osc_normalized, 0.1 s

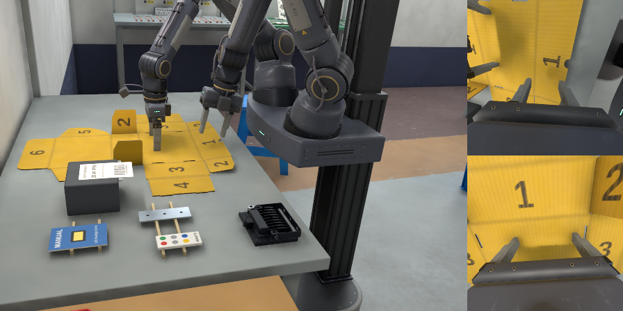R 487 -30 15, 2 0 -100, -1 -100 0, 110. L 326 40 62, 22 0 -97, -97 1 -22, 56. Base. Camera 622 1189 523, -28 -87 -41, -96 28 6

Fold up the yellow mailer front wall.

[0.000, 0.000, 0.000, 0.000, 0.000, 0.000, -1.00, -0.068, 0.006, -0.024, -0.011, 0.055, 0.000, -0.01, 0.000, 0.000, 0.000]
